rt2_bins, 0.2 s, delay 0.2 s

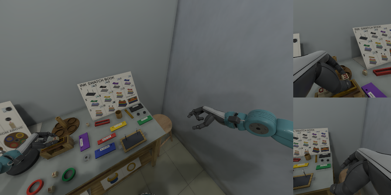R 409 -235 248, 0 67 -74, 100 0 0, 33, tips 15 14 124, 15 80 126, 6 43 74. L 401 511 118, 49 -44 -76, -84 -48 -26, 8, tips 16 -30 124, 15 -62 125, 6 -45 63. Base. Camera 123 -2 653, 76 -2 -65, -2 -100 0

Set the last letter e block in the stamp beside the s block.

0 128 128 128 128 128 128 166 128 128 128 128 128 128 128 128 128 128 128 124 128 128 128 255 128 128 128 128 128 128 128 128 128 128 128 128
